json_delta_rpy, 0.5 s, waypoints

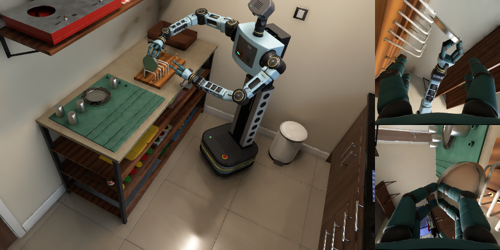R 623 -359 1056, 76 57 -32, -26 -18 -95, 0, tips 18 -6 130, 19 7 130, -19 8 131, -19 -6 130. L 486 -249 1000, 44 -89 10, 53 35 78, 112, tips 19 66 131, 19 -66 131, -19 -66 131, -19 66 131. Base. Camera 1262 1196 2128, -38 -58 -72, -88 46 10

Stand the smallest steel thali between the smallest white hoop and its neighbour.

{"right": {"position": {"x": -3.3, "y": -2.2, "z": -1.1}, "thumb": {"thumb_x": -0.2, "thumb_y": 11.8, "thumb_z": -5.7}, "index": {"index_x": 1.0, "index_y": -24.9, "index_z": -16.0}, "middle": {"middle_x": 1.0, "middle_y": -18.1, "middle_z": -9.0}, "ring": {"ring_x": 1.0, "ring_y": 19.9, "ring_z": -11.9}}, "base": {"forward": -0.1, "left": 0.0, "turn_left": 0.0}}
